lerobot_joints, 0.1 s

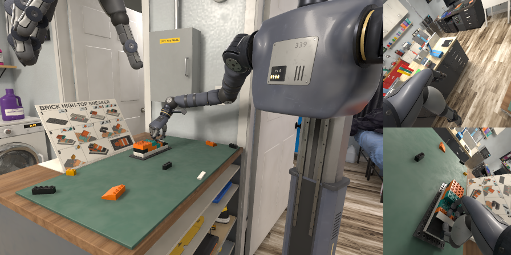R joints -49 43 56 77 97 -67 -85, 186 -676 55, 2 -12 -99, 92 39 -3, 8, tips 18 30 107, 19 61 107, 6 43 67, -10 41 60, -22 40 54. L joints 88 21 -65 91 54 -98 60, 606 53 398, 0 0 -100, -100 0 0, 96, tips 15 12 123, 21 -106 124, 4 -106 125, -13 -107 122, -28 -104 102. Torso joints 828. Base. Camera 651 352 371, -54 -82 -21, -84 54 2
{"right_j1.pos": -48.8, "right_j2.pos": 43.3, "right_j3.pos": 56.3, "right_j4.pos": 76.6, "right_j5.pos": 97.0, "right_j6.pos": -67.0, "right_j7.pos": -84.5, "right_grip.pos": 8, "right_thumb_x.pos": 17.6, "right_thumb_y.pos": 29.8, "right_thumb_z.pos": 107.0, "right_index_x.pos": 18.7, "right_index_y.pos": 61.4, "right_index_z.pos": 106.9, "right_middle_x.pos": 6.3, "right_middle_y.pos": 43.4, "right_middle_z.pos": 67.1, "right_ring_x.pos": -10.1, "right_ring_y.pos": 41.2, "right_ring_z.pos": 60.1, "right_little_x.pos": -21.9, "right_little_y.pos": 39.7, "right_little_z.pos": 54.4, "left_j1.pos": 88.2, "left_j2.pos": 21.1, "left_j3.pos": -65.3, "left_j4.pos": 91.3, "left_j5.pos": 54.1, "left_j6.pos": -97.7, "left_j7.pos": 59.8, "left_grip.pos": 100, "left_thumb_x.pos": 15.1, "left_thumb_y.pos": 12.0, "left_thumb_z.pos": 123.1, "left_index_x.pos": 21.1, "left_index_y.pos": -105.7, "left_index_z.pos": 124.2, "left_middle_x.pos": 4.0, "left_middle_y.pos": -106.2, "left_middle_z.pos": 125.3, "left_ring_x.pos": -12.5, "left_ring_y.pos": -106.9, "left_ring_z.pos": 121.5, "left_little_x.pos": -28.1, "left_little_y.pos": -104.4, "left_little_z.pos": 102.2, "t1.pos": 828.0, "forward.pos": 0.0, "left.pos": 0.0, "turn_left.pos": 0.0}

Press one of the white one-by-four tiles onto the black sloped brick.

{"right_j1.pos": -49.9, "right_j2.pos": 43.3, "right_j3.pos": 57.6, "right_j4.pos": 78.0, "right_j5.pos": 97.0, "right_j6.pos": -67.6, "right_j7.pos": -83.4, "right_grip.pos": 10, "right_thumb_x.pos": 17.6, "right_thumb_y.pos": 29.5, "right_thumb_z.pos": 107.1, "right_index_x.pos": 18.2, "right_index_y.pos": 63.9, "right_index_z.pos": 107.6, "right_middle_x.pos": 6.3, "right_middle_y.pos": 43.3, "right_middle_z.pos": 68.2, "right_ring_x.pos": -10.2, "right_ring_y.pos": 41.1, "right_ring_z.pos": 60.2, "right_little_x.pos": -21.6, "right_little_y.pos": 39.7, "right_little_z.pos": 54.5, "left_j1.pos": 88.2, "left_j2.pos": 21.2, "left_j3.pos": -65.3, "left_j4.pos": 91.4, "left_j5.pos": 54.1, "left_j6.pos": -97.7, "left_j7.pos": 59.8, "left_grip.pos": 100, "left_thumb_x.pos": 15.1, "left_thumb_y.pos": 12.0, "left_thumb_z.pos": 123.1, "left_index_x.pos": 21.1, "left_index_y.pos": -105.7, "left_index_z.pos": 124.2, "left_middle_x.pos": 4.0, "left_middle_y.pos": -106.2, "left_middle_z.pos": 125.3, "left_ring_x.pos": -12.5, "left_ring_y.pos": -106.9, "left_ring_z.pos": 121.5, "left_little_x.pos": -28.1, "left_little_y.pos": -104.4, "left_little_z.pos": 102.2, "t1.pos": 828.0, "forward.pos": -0.2, "left.pos": 0.0, "turn_left.pos": 0.0}
